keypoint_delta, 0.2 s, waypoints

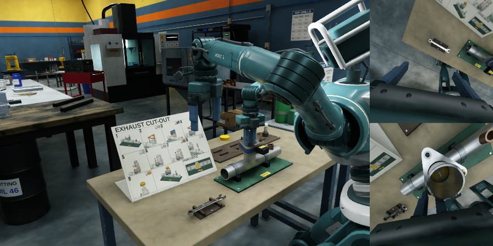R 255 400 1033, -1 100 -1, 96 1 29, 17. L 55 219 751, 0 100 0, 60 0 80, 110. Base. Camera 554, -1 28 96, 100 4 0

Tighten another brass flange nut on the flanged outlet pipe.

R500500500507500500493500500 L500500500 B500500500
